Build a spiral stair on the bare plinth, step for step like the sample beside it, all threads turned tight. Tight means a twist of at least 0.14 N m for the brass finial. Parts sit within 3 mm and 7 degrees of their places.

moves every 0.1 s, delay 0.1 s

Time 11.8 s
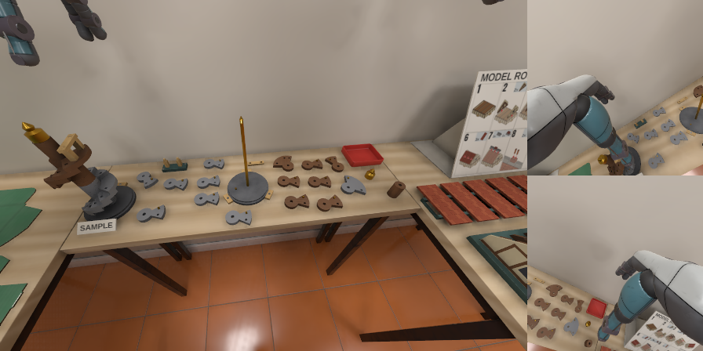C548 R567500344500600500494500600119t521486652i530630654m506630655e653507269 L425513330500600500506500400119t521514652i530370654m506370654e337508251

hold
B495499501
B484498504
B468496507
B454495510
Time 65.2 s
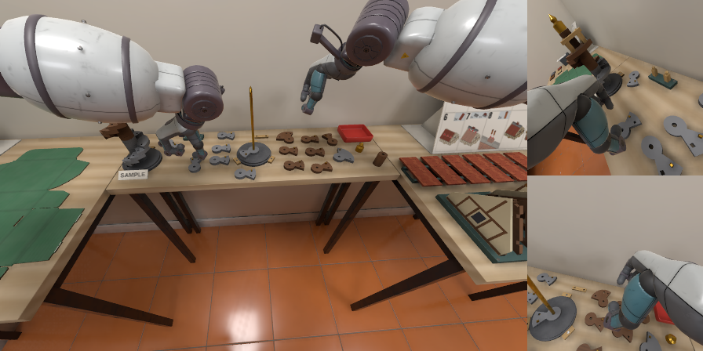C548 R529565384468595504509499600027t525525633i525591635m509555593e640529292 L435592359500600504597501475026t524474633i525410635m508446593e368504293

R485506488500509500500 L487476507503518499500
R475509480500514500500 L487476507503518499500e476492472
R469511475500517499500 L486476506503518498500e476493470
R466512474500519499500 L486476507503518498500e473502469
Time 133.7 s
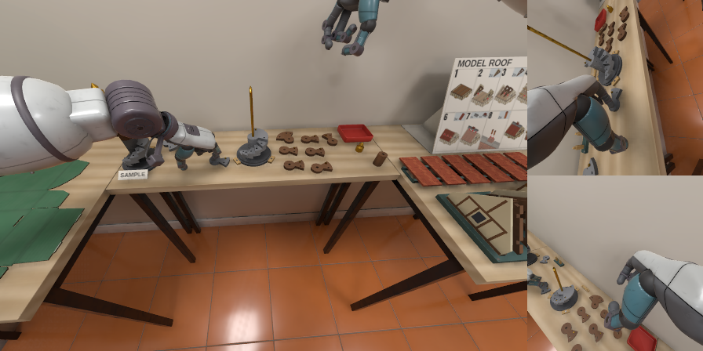C548 R544530384472595489461499592027t524525633i525591635m509554593e643514286 L446598358473593524417490445050t521491653i522395654m509445593e344532271

L504490505495494494500t501491489i501509487
L506495507492491491500t503489482i503508483e505496507
L506500509490489489500t502492485i501503492
L506501509490488489500t501496491i501503494
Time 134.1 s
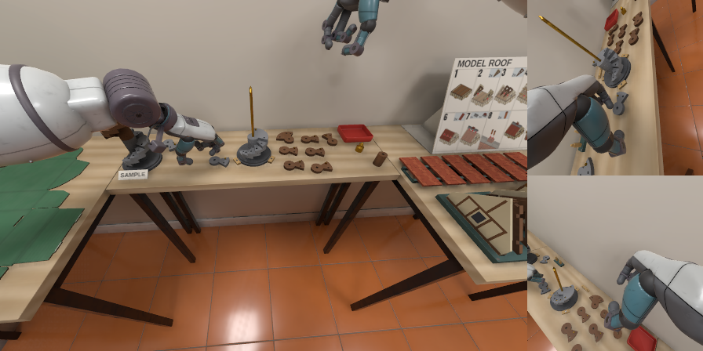C548 R544530384472595489461499592027t524525633i525591635m509554593e643514286 L448596360482598511423493437031t524477637i524406638m509445593e345532273

L506503508491488488500t500496496i500500501
L506502508492489487500t500494498i500504500m500500499
L505503508492489487500t500499499i501502498m500500501
L505502508493488487500t500500502i501503498m500500499
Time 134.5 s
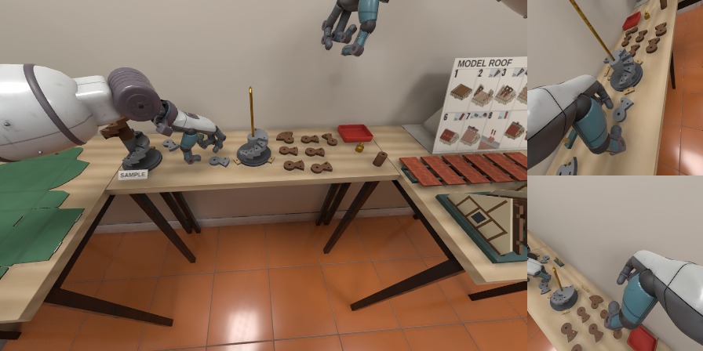C548 R544530384472595489461499592027t524525633i525591635m509554593e643514286 L452597362499600496434497425025t524472633i524409637m509445592e346535274

L505503507494488486500t501494498i502508495m500500496
L504503507494489487500t500501500i500500499m500500501
L504503506495491488500m500500502e498505497
L504502504497492491500
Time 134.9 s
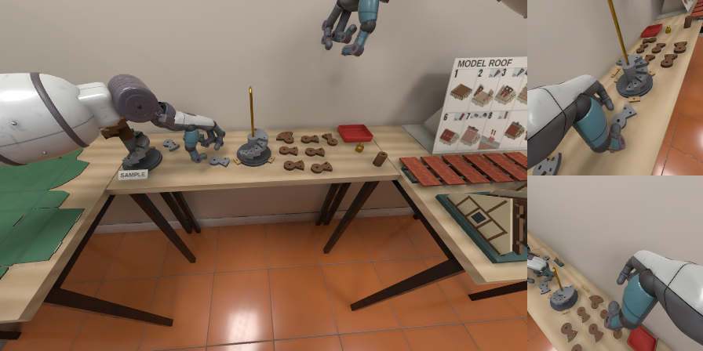C548 R544530384472595489461499592027t524525633i525591635m509554593e643514286 L455597365519598488446500416024t524473633i525411634m509446592e346538273

L502501503498495494500
L502500501499497496500
L501501501
L501501500500499499500
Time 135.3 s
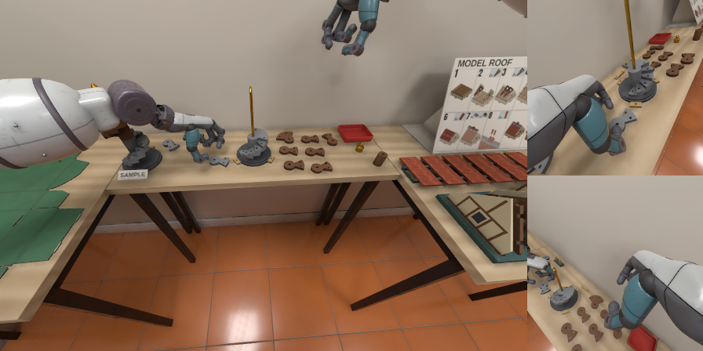C548 R544530384472595489461499592027t524525633i525591635m509554593e643514286 L456598366526596488451502413026t524474633i525410635m509445593e345539272

hold
L500500500500500499500
hold
hold
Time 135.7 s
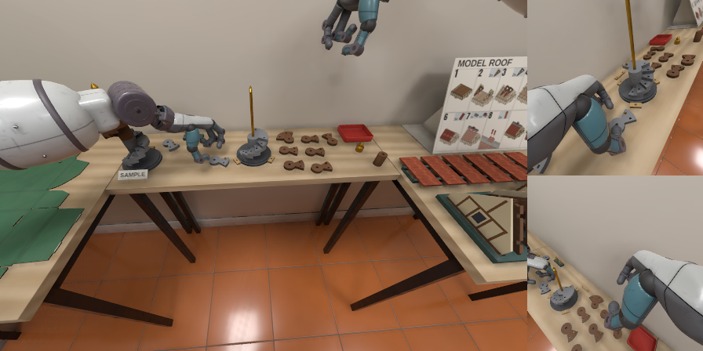C548 R544530384472595489461499592027t524525633i525591635m509554593e643514286 L456598366527596488451502413026t524474633i525410635m509445593e345539272

L500506499
L499512498
L499518498
L499519499
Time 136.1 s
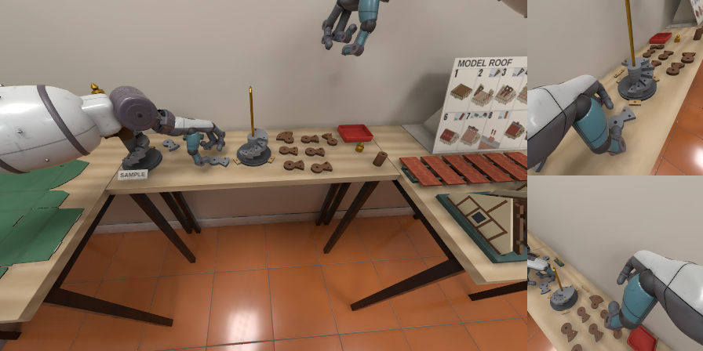C548 R544530384472595489461499592027t524525633i525591635m509554593e643514286 L456602365527596488451502413026t524474633i525410635m509445593e345541272

L500516499
L500510499
L500505500
hold
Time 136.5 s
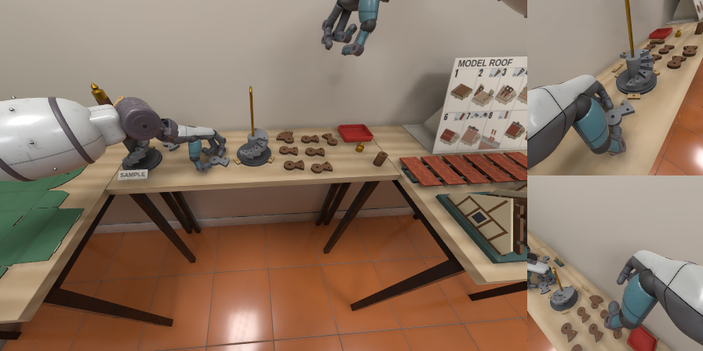C548 R544530384472595489461499592027t524525633i525591635m509554593e643514286 L456606365527596488451502413026t524474633i525410635m509445593e345543272

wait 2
Lt500497500i500503500
Lt500493500i501507500
Lt500490500i501509500
Lt500499500i500501500
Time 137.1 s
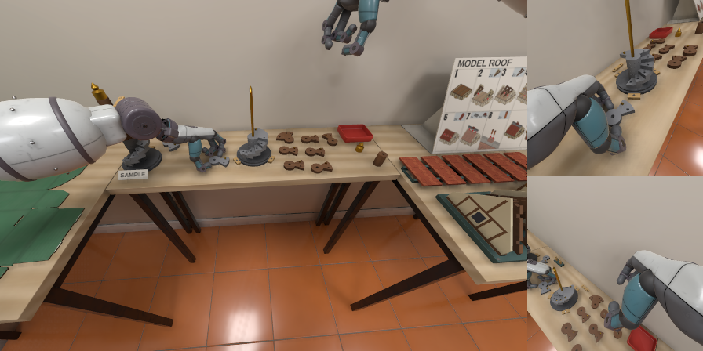C548 R544530384472595489461499592027t524525633i525591635m509554593e643514286 L456607365527596488451502413020t525471633i525414635m509445593e345543272

Lt499499500i500501499m500500498
Lt500496499i501503498m500501496
Lt500495499i501505498
Lt500493499i501507499m500500496
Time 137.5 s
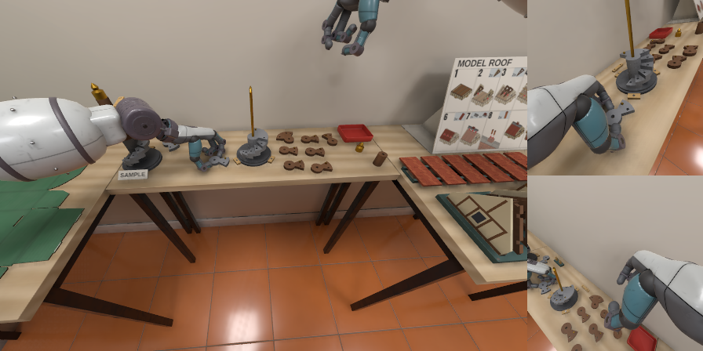C548 R544530384472595489461499592027t524525633i525591635m509554593e643514286 L456607365527596488451502413018t525469633i526415634m509446590e345543272

Lm500500496
Lm500500496
Lt500493499i501506498m500500496
Lm500500496
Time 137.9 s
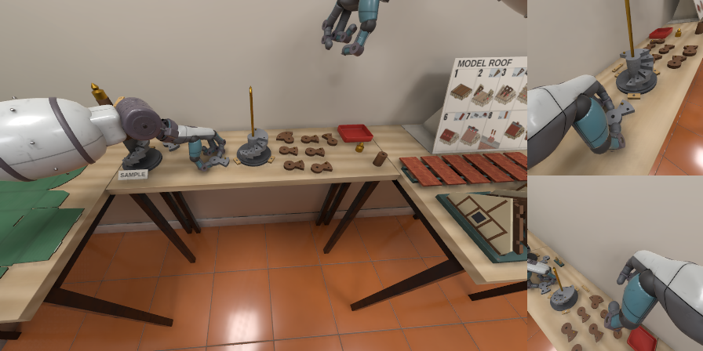C548 R544530384472595489461499592027t524525633i525591635m509554593e643514286 L456607365527596488451502413017t525469633i526416635m509446585e345543272

Lt500493498m500500496
L500497500
L500489500m500499497e499493499
L501477500500496500500t500495499e499488499
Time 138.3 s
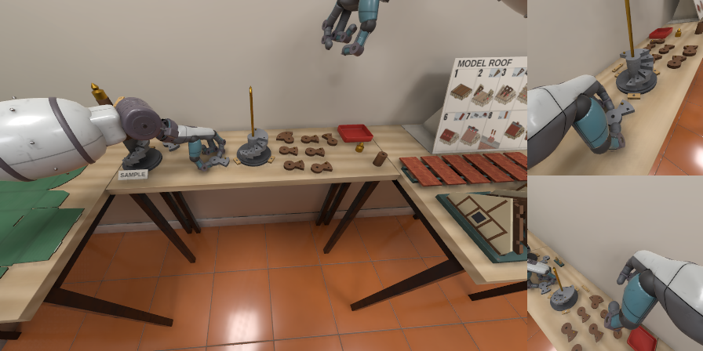C548 R544530384472595489461499592027t524525633i525591635m509554593e643514286 L456606365527596488451502413017t525468633i526416635m509446581e345542272

L503467500500490500500t500497499i500504499m500499498e498485498
L505465500500485500500i500503499m500499500e499485500
L506468501500482500500m500500501e501486502
L506473501500481500500t500496499i501505498m500500501
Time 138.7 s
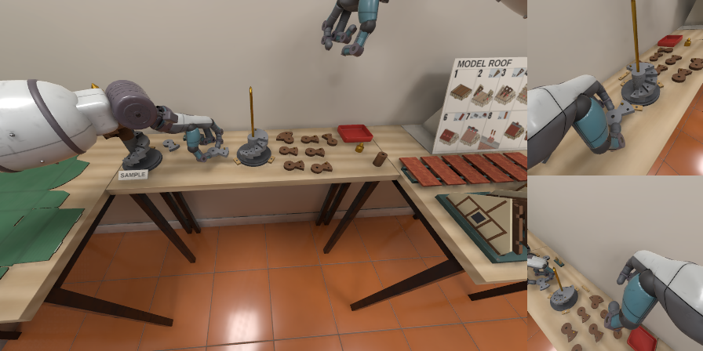C548 R544530384472595489461500592027t524525633i525591635m509554593e643514286 L457593365529595492466502406018t525468633i525415635m509444579e344536272

L506474501500481500500t500495499
R500501500 L506475500500481501500t500494498i501506498m500500499
L507474501500481501500i501507498
L507474501500481500500t501493498e508486512
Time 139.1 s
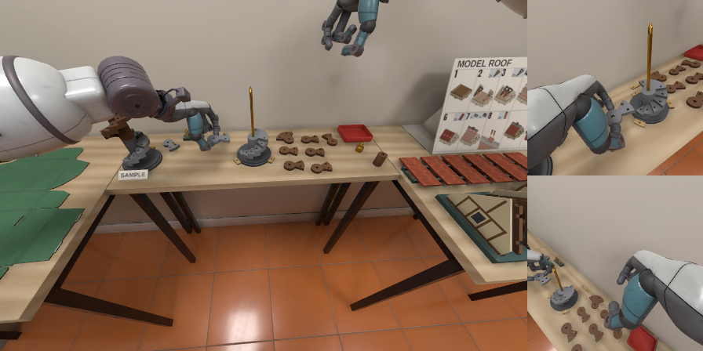C548 R544530384472595489461500592027t524525633i525591635m509554593e643514286 L460582366530595500494502400018t524468633i526416635m509445579e346532275

L506475501500481500500
L506475501500481501500
L507474500499481501500
L508474501499481501500
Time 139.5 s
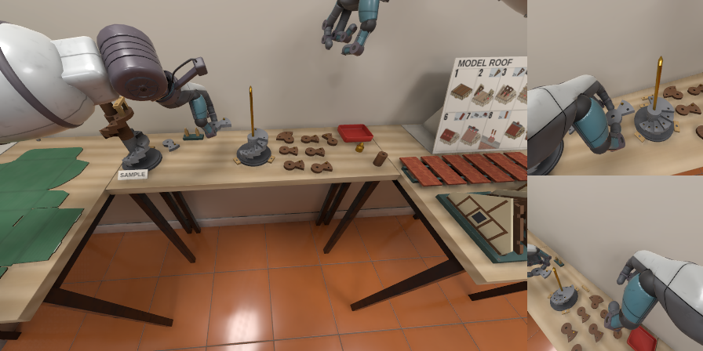C548 R544530384472595489461500592027t524525633i525591635m509554593e643514286 L462571367529595509522502402018t525468633i525416635m509445579e351526281

L507474501500481501500e520481521
L507475501500481501500e522477521
L508475501499481501500
L509476501499482501500
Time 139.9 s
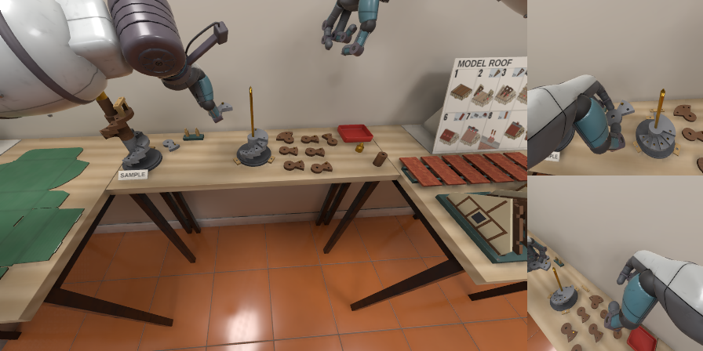C548 R544530384472595489461500592027t524525633i525591635m509554593e643514286 L465560367526595517548502412018t525468633i525416635m509445579e360518289

L511477502499482501500
L513478503499481501500
L514478503499481501500e534476523
L517480504499481501500e537463519
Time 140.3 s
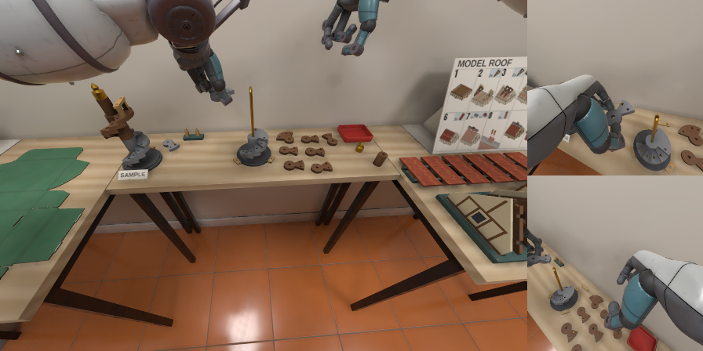C548 R544530384472595489461500592027t524525633i525591635m509554593e643514286 L469550368521595523570501429018t525468633i525416635m509445579e372511298

L520482504499481501500e541452515
L524483506500481501500e546454515
L528486508500481501500e551461516
L530493509499483501500e552470516
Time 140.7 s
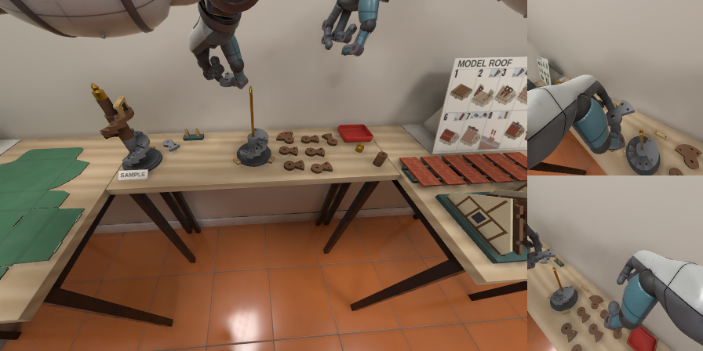C548 R544530384472595489461499592027t524525633i525591635m509554593e643514286 L477542371514595528587501451018t525468633i525416635m509445579e390493305

L530499509499486501500e547483516
L524504507500490501500e536494514
L515508504500495500500e522497508
L506508501500498500500e510493501
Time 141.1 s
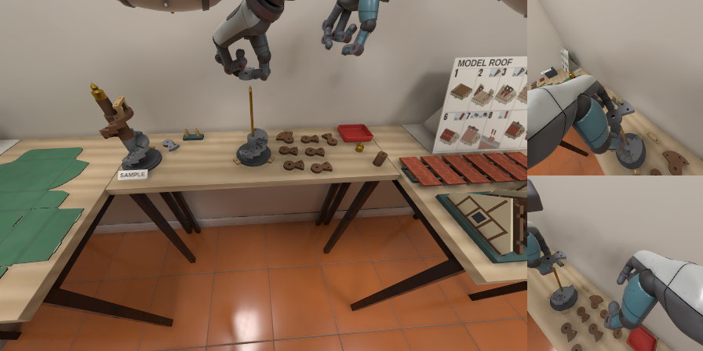C548 R544530384472595489461500592027t524525633i525591635m509554593e643514286 L488543374508595529595502468018t525468633i525416635m509445579e405488309

L501504500e504490497
L500501500t500494498i501506498e502490496
Lt500496499i500504499
Lt500497499i500503499m500500501
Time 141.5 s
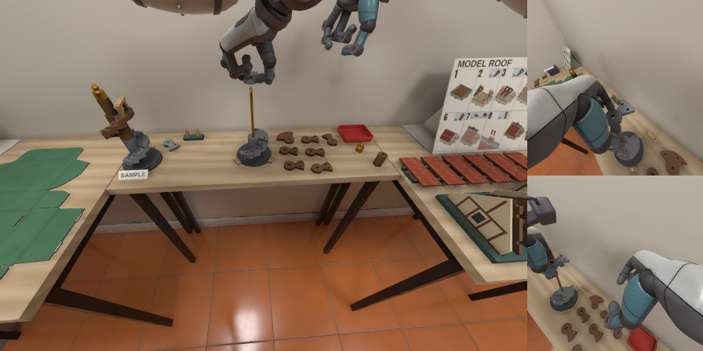C548 R544530384472595489461499592027t524525633i525591635m509554593e643514286 L489544374508595529595502469018t525468633i525416635m509445579e407485309

Lm500500502
hold
L499501500501500499500
L499504500502501497500
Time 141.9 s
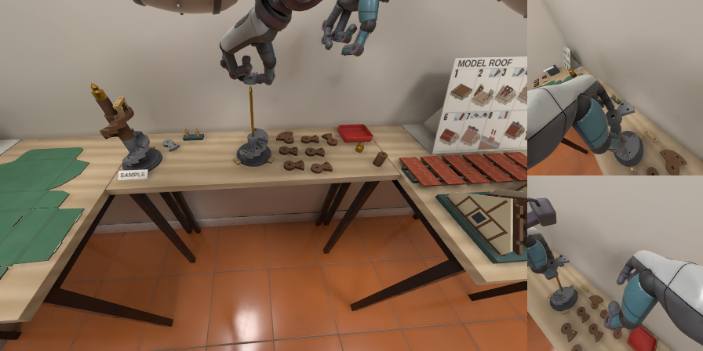C548 R544530384472595489461499592027t524525633i525591635m509554593e643514286 L489544374508595529595502469018t525469633i525416635m509445580e407485308

L499510500
L499516500501501498500
L499525500
L500535500e498515506
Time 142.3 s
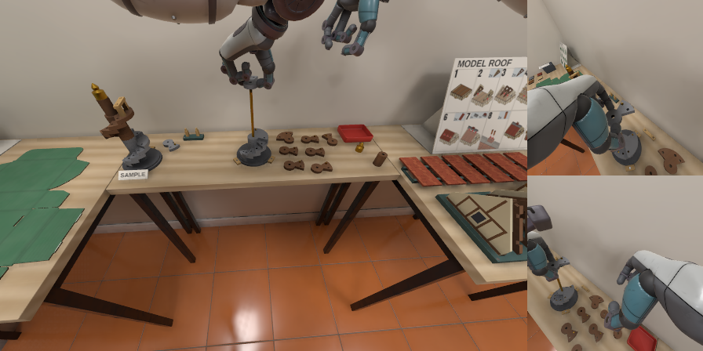C548 R544530384472595489461499592027t524525633i525591635m509554593e643514286 L489549374511594531595499468018t525469633i525416635m509445581e404489310

L500542500e502518508
L500545500e502521509
L500545500m500500501e502522509
L500544500e503523509
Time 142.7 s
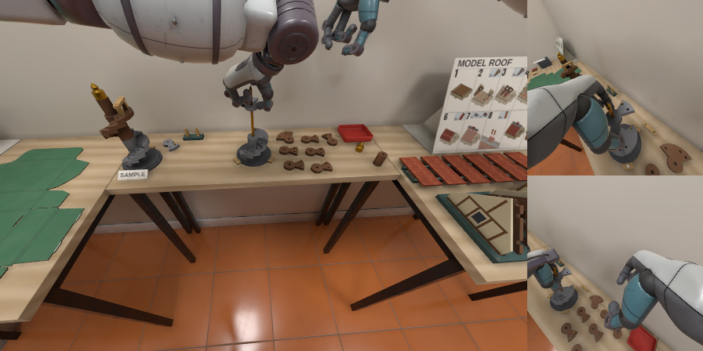C548 R544530384472595489461499592027t524525633i525591635m509554593e643514286 L489567375511594531595499468018t525469633i525416635m509445581e405497313

L500541499e503522508
L500535500e503517506
L500526500
L500517499
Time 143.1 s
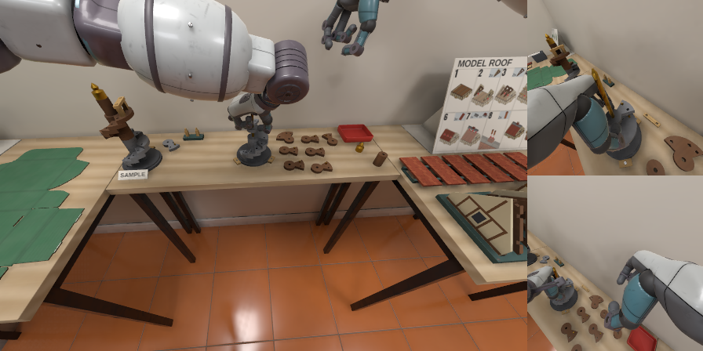C548 R544530384472595489461500592027t524525633i525591635m509554593e643514286 L489583375511594531595499468018t525469633i525416635m509445581e406505316

L500510500
L500504500
L500502500
hold
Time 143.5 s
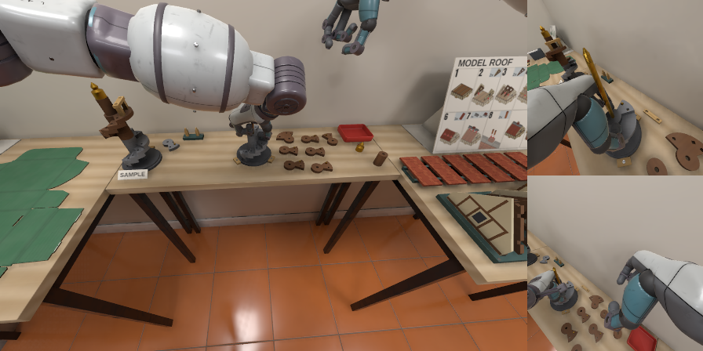C548 R544529384472595489461499592027t524525633i525591635m509554593e643514286 L489586374511594531595499468018t525469633i525416635m509445581e406506316

Lt501496499i501504499m500500499
L500501500t501495499i501505499m500500498
Lt501494498
Lt500497499i500503499
L500500500t499500500i499500500m500500501
Lt500501500i500499500
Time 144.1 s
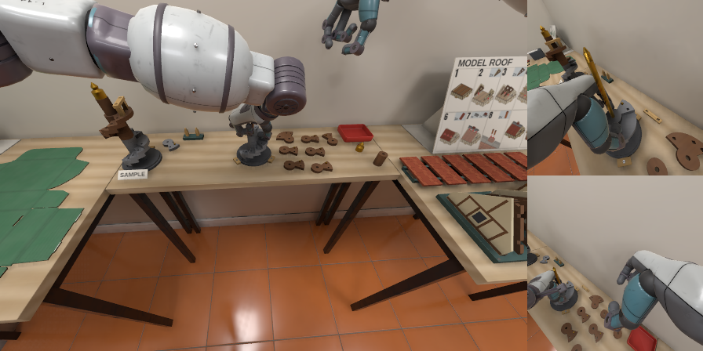C548 R544529384472595489461499592027t524525633i525591635m509554593e643514286 L489587374511594531595499468018t525469633i525415635m509445580e406506316

Lt500501500i500499500
L500500501t500502500i500499500m500500501
Li500499500
Lt500506501i499495500
Lt500504500i499496500
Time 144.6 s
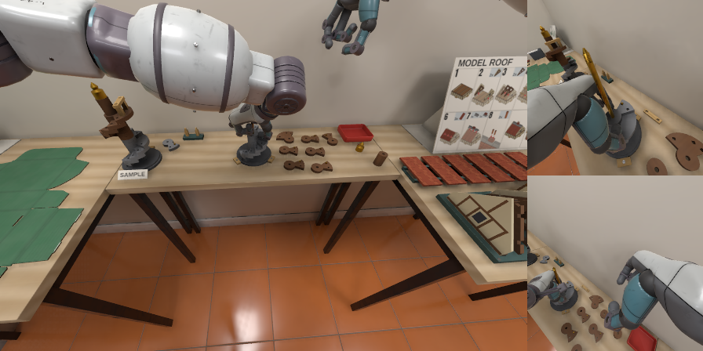C548 R544529384472595489461499592027t524525633i525591635m509554593e643514286 L489586375511594531595499468022t525471633i525413635m509445581e406507316

Lm500501504
L500498499
L499491498m500501505
L498485494t499500500m500500506
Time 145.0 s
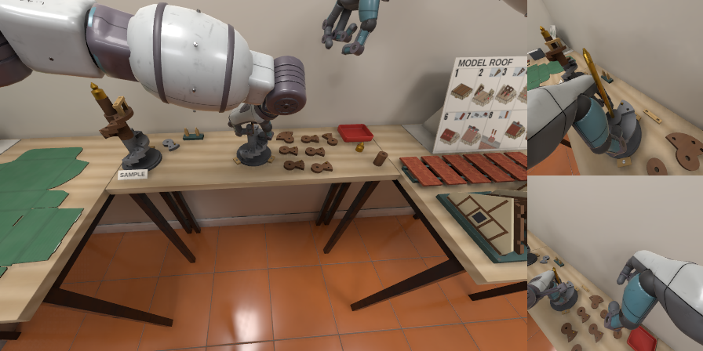C548 R544529384472595489461499592027t524525633i525591635m509554593e643513286 L489586374511594531595499468026t525475633i525410635m509446585e405506316

L495485486m500500506e491490494
L493489481e490489493
L494493483m500500503
L497496489
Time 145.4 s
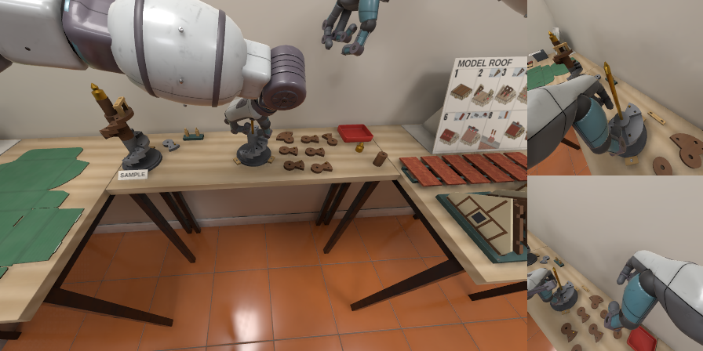C548 R544530384472595489461499592027t524525633i525591635m509554593e643514286 L486580369512594531595499468026t524474633i525410635m509446591e402502313

L499498495
L499500498
hold
hold
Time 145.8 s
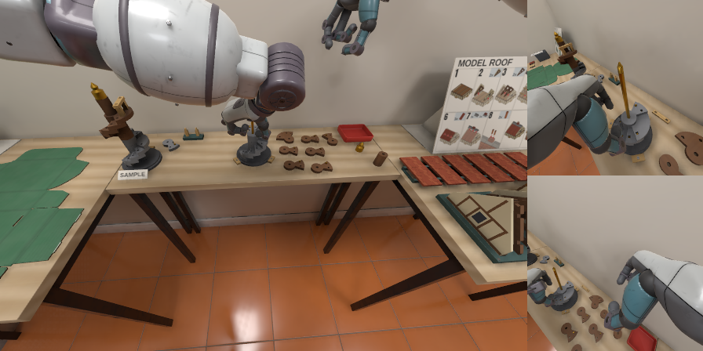C548 R544530384472595489461499592027t524525633i525591635m509554593e643514286 L486580366511594531595499468026t524474633i525410635m509446593e401502313

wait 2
Li500499501
Lt501503506i499494508
Lt500515517i497481517
Lt500527519i497469516
Lt500532512i499474509
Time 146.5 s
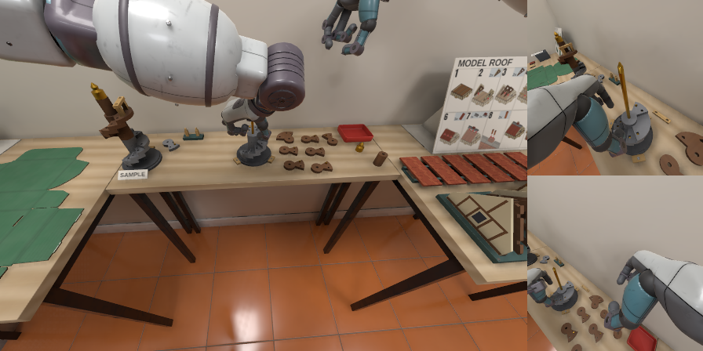C548 R544530384472595489461499592027t524525633i525591635m509554593e643514286 L486580366511594531595499468052t524489650i521388653m509446593e401502313

Lt499523502i500482500
Lt497511499
Lt497505499i500497499
hold
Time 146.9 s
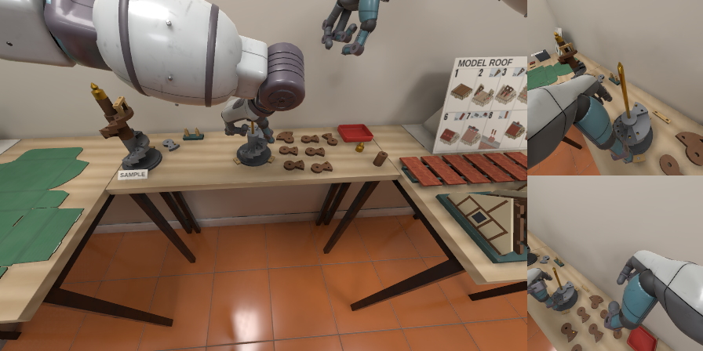C548 R544530384472595489461499592027t524525633i525591635m509554593e643514286 L486580366511594531595499468084t522513652i521371653m509446593e401502313

hold
L493502501499502500500t500495501i500508502
L483504502497504501500t500491501i500511502
L468508504494507503500t500489501i500513501e474502488
L457511506493509504500t500489500i500511500e464501482
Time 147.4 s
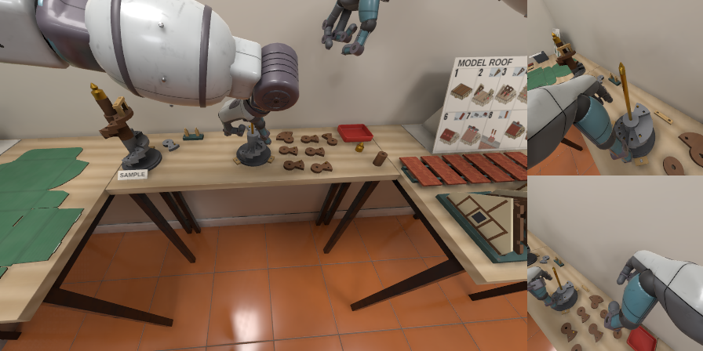C548 R544530384472595489461499592027t524525633i525591635m509554593e643514286 L481581367511595528593499464073t522506653i522380655m509446593e394503310

L450512507492511504500t500490500i500510500e460502478
L448512508492511504500t500490500i500505500e461504477
L448511510493510505500t500495500i500504500e463505477
L448510511494509505500t500499500e466505477
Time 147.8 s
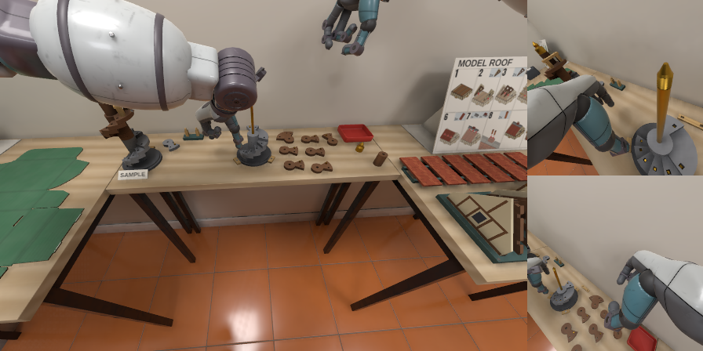C548 R544530384472595489461499592027t524525633i525591635m509554593e643514286 L460586370508599515587500450055t522494653i522391655m509446593e378504301

L449509514495508504500t500496500i500506500m500500499e469503477
L449508516496507503500t500498500i500501500m500499500e472505478
L449506519497506503500t500496500i500504500m500500499e476505480
L450506519497505503500t499500500i500498500m500500501e479506482
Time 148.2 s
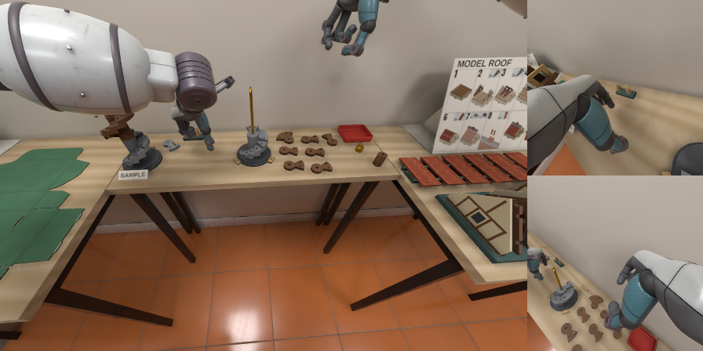C548 R544530384472595489461499592027t524525633i525591635m509554593e643514286 L438590376504600506580501440050t522491653i522395655m509445592e366506292

L451504521498505503500e482506484
L453505520498504503500t500501500e484507486
L460504518498503502500e488505489
L469503514499503501500e492502492
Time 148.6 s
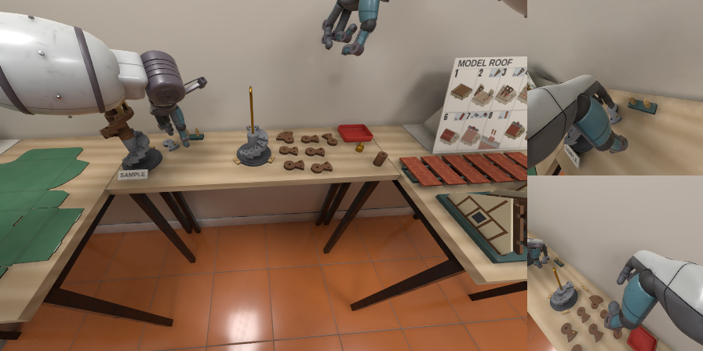C548 R544530384472595489461499592027t524525633i525591635m509554593e643514286 L418592384500600502576501435050t521490653i522394655m509446593e360509286

L479502509500502501500e494502494
L487501505
L493501503
L497499502500500501500
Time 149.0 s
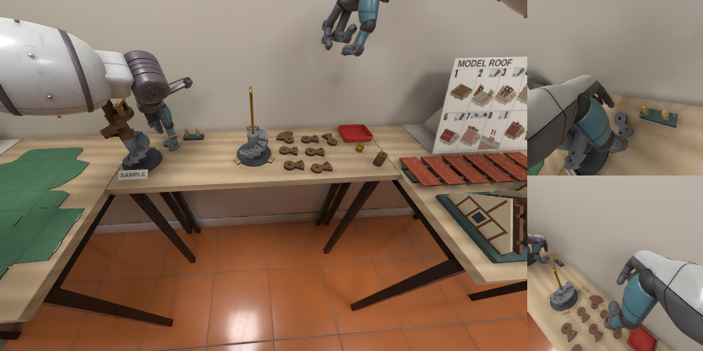C548 R544530384472595489461499592027t524525633i525591635m509554593e643514286 L410593388499600501574501433051t522491653i522394655m509446593e358509284

L499500501
hold
hold
hold
